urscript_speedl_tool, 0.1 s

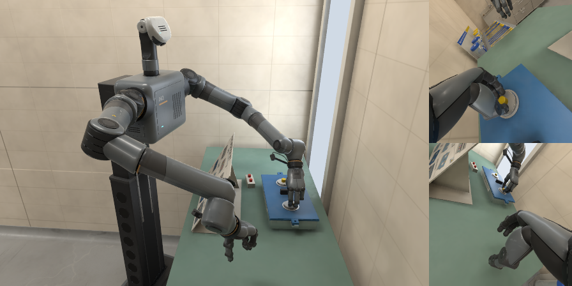R 67 669 708, 1 100 1, 72 -1 69, 58, tips 16 9 123, 27 83 125, 6 84 124, -13 40 66. L 308 725 1042, 1 100 0, 4 0 100, 21, tips 17 -28 124, 25 -66 124, 6 -66 124, -13 -40 66. Base. Camera 810, 0 40 91, 100 1 0

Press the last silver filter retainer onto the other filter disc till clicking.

speedl(in_tool([0.000, 0.000, 0.000, 0.00, 0.00, 0.00]), a=5) # right
rq_move(102) # right
set_thumb([0.000, 0.000, 0.000]) # right
set_index([0.000, 0.000, 0.000]) # right
set_middle([0.000, 0.000, 0.000]) # right
set_ring([0.000, 0.000, 0.000]) # right
speedl(in_tool([0.000, 0.000, 0.000, 0.00, 0.00, 0.00]), a=5) # left
rq_move(195) # left
set_thumb([0.000, 0.000, 0.000]) # left
set_index([0.000, 0.000, 0.000]) # left
set_middle([0.000, 0.000, 0.000]) # left
set_ring([0.000, 0.000, 0.000]) # left
set_base([0.000, 0.000, 0.00])
